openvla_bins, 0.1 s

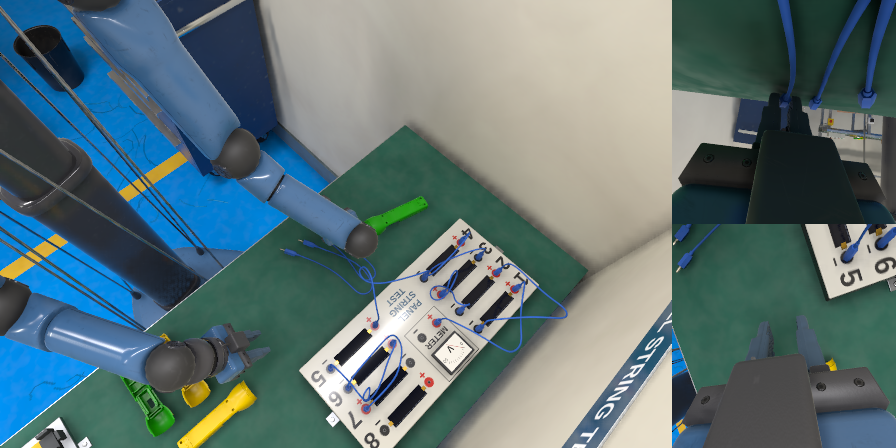R -163 251 868, 46 10 88, 54 75 -37, 30. L -31 -17 1106, -38 -24 89, -84 49 -23, 12. Base. Camera 1011, -1 -44 -90

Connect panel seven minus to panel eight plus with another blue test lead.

128 128 128 128 128 128 81 130 128 120 115 134 123 1 128 128 128
